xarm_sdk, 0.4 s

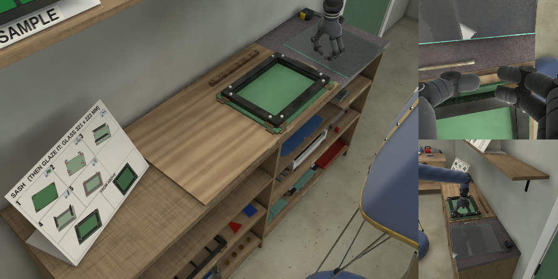R 541 -689 92, -8 2 -100, -92 38 8, 20, tips 0 -22 159, 15 21 160, -15 20 160. Base. Camera 163 823 1124, 37 -58 -73, -84 -54 0
arm.set_servo_cartesian([541.5, -688.6, 92.3, 175.5, -0.7, -112.2])
arm.set_gripper_position(112)
arm.move_thumb(0.0, -22.1, 158.9)
arm.move_index(15.2, 20.6, 160.3)
arm.move_middle(-15.2, 20.2, 159.7)
base.move(0.0, 0.0, 0.0)

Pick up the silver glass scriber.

arm.set_servo_cartesian([584.7, -773.4, 91.4, 172.8, -1.3, -107.1])
arm.move_thumb(0.0, -22.4, 159.1)
arm.move_index(15.2, 20.8, 159.9)
arm.move_middle(-15.2, 19.4, 159.6)
